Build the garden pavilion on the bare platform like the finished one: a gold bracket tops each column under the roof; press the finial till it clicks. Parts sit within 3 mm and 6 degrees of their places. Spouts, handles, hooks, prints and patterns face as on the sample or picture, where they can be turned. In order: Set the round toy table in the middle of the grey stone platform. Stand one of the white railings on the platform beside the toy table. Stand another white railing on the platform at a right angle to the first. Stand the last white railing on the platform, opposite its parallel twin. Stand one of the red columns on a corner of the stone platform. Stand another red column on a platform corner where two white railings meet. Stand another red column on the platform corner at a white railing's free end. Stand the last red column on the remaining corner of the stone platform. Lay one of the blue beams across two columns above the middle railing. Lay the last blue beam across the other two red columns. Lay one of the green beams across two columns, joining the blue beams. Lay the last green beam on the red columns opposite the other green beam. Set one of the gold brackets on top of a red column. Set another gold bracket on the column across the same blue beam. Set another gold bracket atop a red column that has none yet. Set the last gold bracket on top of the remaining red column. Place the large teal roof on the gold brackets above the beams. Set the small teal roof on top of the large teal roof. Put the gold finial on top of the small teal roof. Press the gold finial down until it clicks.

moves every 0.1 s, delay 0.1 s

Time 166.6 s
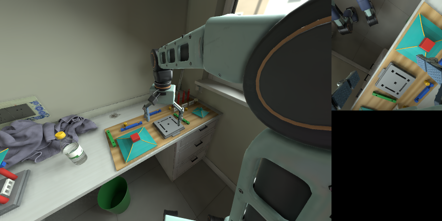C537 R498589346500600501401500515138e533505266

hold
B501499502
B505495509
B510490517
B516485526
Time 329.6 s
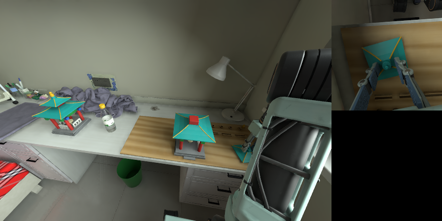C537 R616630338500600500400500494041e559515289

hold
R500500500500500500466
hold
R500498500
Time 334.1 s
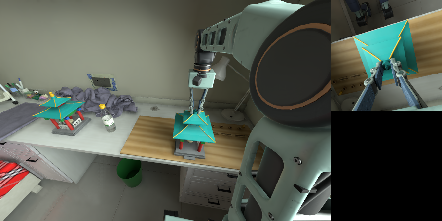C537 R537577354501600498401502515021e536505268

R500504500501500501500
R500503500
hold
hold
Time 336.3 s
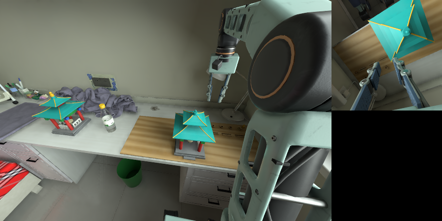C537 R562563362508600503408506539035e539507275

R551510518504514495500e504509522
R552510519504515495500e505510523
R551510519505514495500e509511523
R552510518505514495500
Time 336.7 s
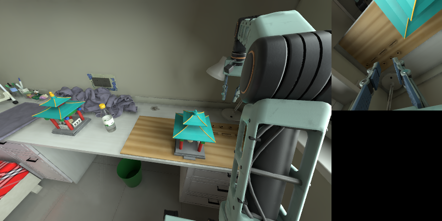C537 R585567370515599505420509559035e542511284

R551509518506514495500
R551509519506514495500
R552510518506514496500
R552510518506514496500
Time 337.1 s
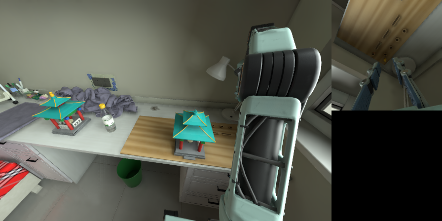C537 R607571378523597509435509575035e548517295

R552510518507514496500
R550510518507514496500
R548511517507513496500
R542515516506511496500
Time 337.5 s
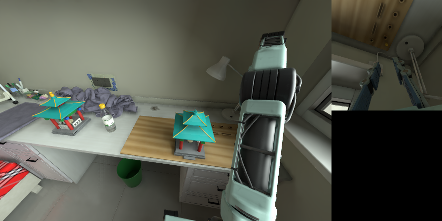C537 R632576387531594512455503589035e562531308

R531524511505508497500
R520535508503505498500
R509544504502503499500
R501551501
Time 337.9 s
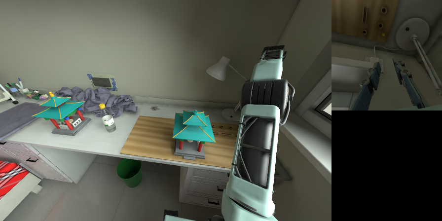C537 R642591390534593513463500593035e565536312

R499554500
R499554500
R499552500
R499548499
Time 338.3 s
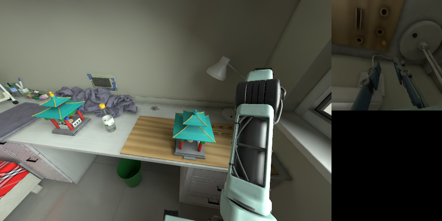C537 R642614391535593514463500593035e563537314

R499537499
R499526500
R499512500
R500504500
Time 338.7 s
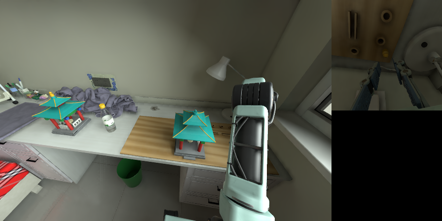C537 R642626390535593514463500593035e563540316

hold
hold
R499512500
R498523501
R498526501
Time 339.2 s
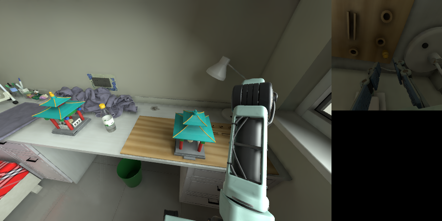C537 R642628391535593514463500593035e563540316

R499519500
R499512499
hold
R500501500500500500465
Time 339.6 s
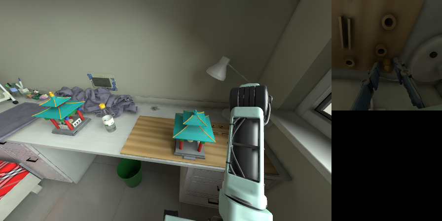C537 R641636391535593514463500593035e563543318

hold
hold
hold
hold
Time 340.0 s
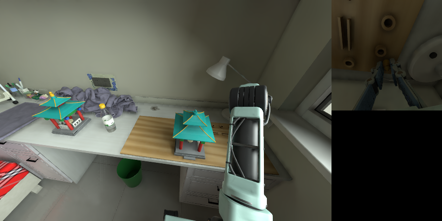C537 R641637391535593514463500593018e563543318

hold
R500498500
R500488500
R497477500
R487470496
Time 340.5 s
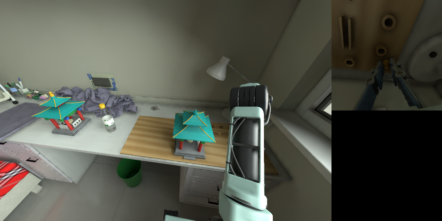C537 R641635390535593514463500593018e563542317

R477468492
R468467488
R462469486499500500500
R458469486
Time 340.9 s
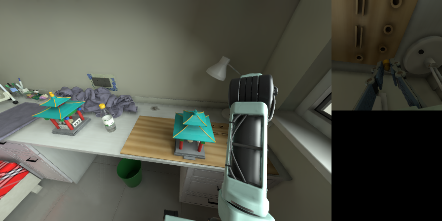C537 R632621387535593515463499593018e555532311

R458469486
R459469485
R459469485
R459469485
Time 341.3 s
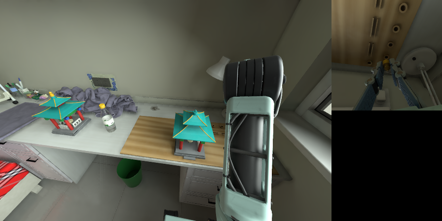C537 R614608381535593515463499593018e543520300

R459469486
R458469485
R458469485499500500500
R459469486
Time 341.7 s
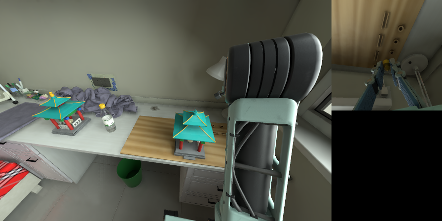C537 R596594374535593515463499593018e536512286

R459469486
R459469486
R458469486
R458469486
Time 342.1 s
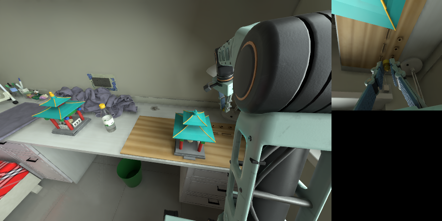C537 R576579367535593514463500593018e533506271

R458468486
R459468486
R459470486
R460473487
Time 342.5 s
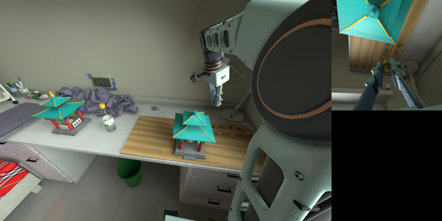C537 R558566361535593514463500593018e534504262

R461480487
R463494487
R466508488
R475516492500500500500
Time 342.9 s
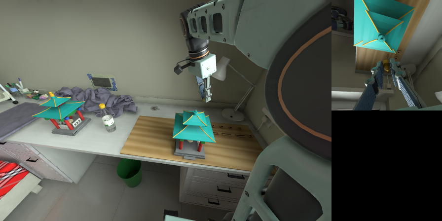C537 R541560355535593514463500593018e534503259

R485516495
R493510497
hold
hold
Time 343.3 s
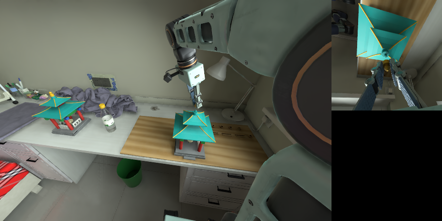C537 R535565353535593514463500593018e534503258

hold
R499507501
R498514500
R500515500
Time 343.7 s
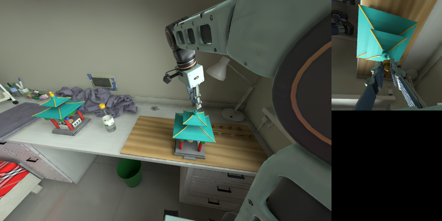C537 R535568353535593514463500593018e533503258

R503511500501500500500
R502510501
R500510500
R499507500
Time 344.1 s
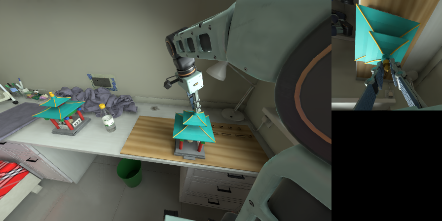C537 R536572353535593515463499593018e534503258

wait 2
R499501499
R499500499
R499500499
R499500499500500500517
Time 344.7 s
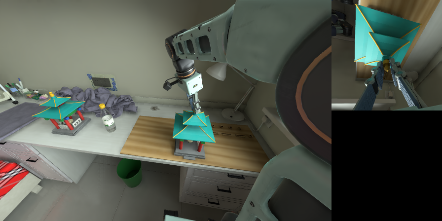C537 R535573353535593515463499593018e534503258

hold
hold
hold
R500499500499500501500
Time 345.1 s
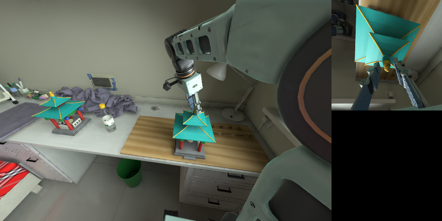C537 R535573352535593515463499593035e534503258

R500494500
R501489501499500502500
R501490501498500506500
R502493501496500510500
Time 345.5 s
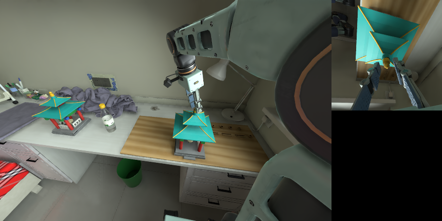C537 R535570353530594513463499593035e534503258

R503495501494500513500
R503494501494501514500
R502494502494501514500
R502494501495500513500
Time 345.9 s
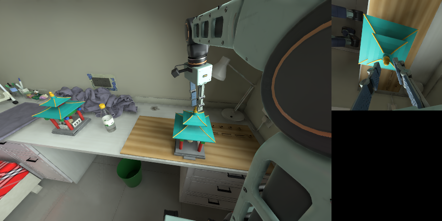C537 R536567353511599504464500593035e533504263

R502496501496499510500
R501497500498500507500
R500498501
R500499500499500501500
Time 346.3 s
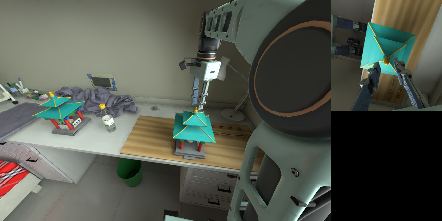C537 R537565353500600501463499593035e533504266

hold
R500501500500500500465
hold
R500500500
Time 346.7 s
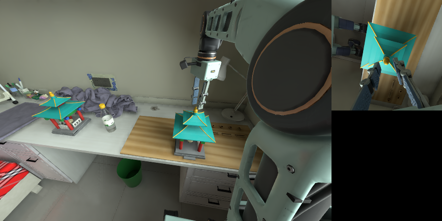C537 R537566353500600500463500593031e533505266

hold
hold
hold
R500501500
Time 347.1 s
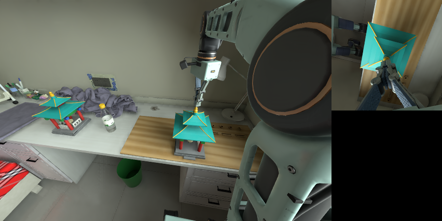C537 R537566353500600500463500593000e533505266

R500505500
R500509500
R500510499
R500511499
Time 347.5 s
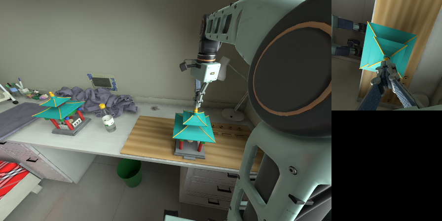C537 R537567354500600501463499593000e533505266

R500515500
R500517500
R500518500
hold
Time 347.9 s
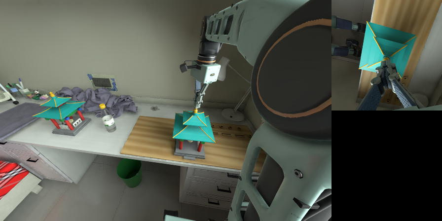C537 R537568354499600502463498593000e534504266

hold
R499507500
R499495500498500499540e494501504
R500481498498500499540
R500468495500500500540
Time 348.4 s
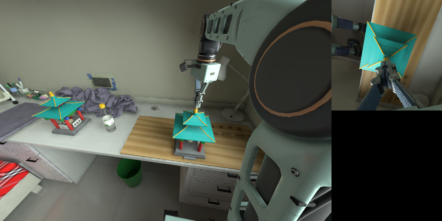C537 R537566353500600500463500593010e532505266

R501467491500500500540
R500471486500500500540
R500477485500500500535
R501481485
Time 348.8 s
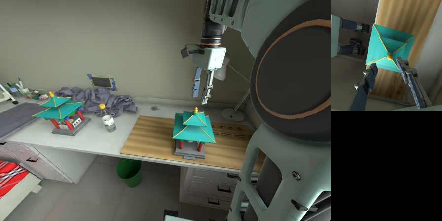C537 R537554350500600500463500593059e534504264

R500490492
R500497498
R500501500
hold
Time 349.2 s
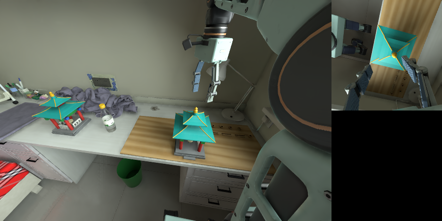C537 R537549346500600501463499593080e535504261

hold
hold
hold
hold
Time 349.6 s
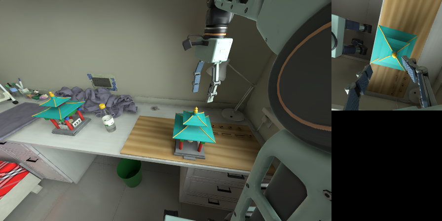C537 R537549346500600500463500593080e535504261

hold
hold
hold
